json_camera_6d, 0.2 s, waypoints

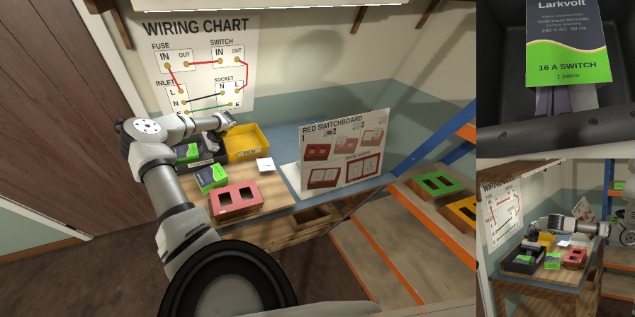R -194 -15 760, -65 63 42, -40 -76 52, 1. Base. Camera 600, 0 -67 -74
{"arm": {"position": [-0.194, -0.015, 0.760], "rotation": [-0.642, -0.168, -0.748, -0.403, -0.756, 0.516], "gripper": 0.001}, "base": [0.000, 0.000, 0.000]}

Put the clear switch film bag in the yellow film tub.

{"arm": {"position": [-0.194, -0.015, 0.760], "rotation": [-0.642, -0.168, -0.748, -0.403, -0.756, 0.516], "gripper": 0.000}, "base": [0.000, 0.000, 0.000]}
